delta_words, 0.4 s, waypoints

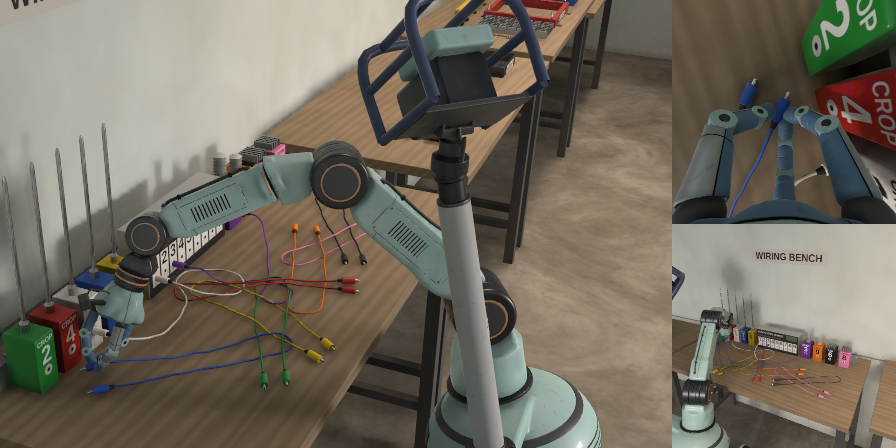R -398 972 1379, -37 88 -29, -41 12 91, 5, tips 0 -19 145, 6 4 146, -3 4 142. Base. Camera 1005, 1 45 90, 100 -3 0

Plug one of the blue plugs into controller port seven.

R right 40 up 36 away 78 tipaway 1 cw 7 open 8t500521489i474485478m518487485 B500500500
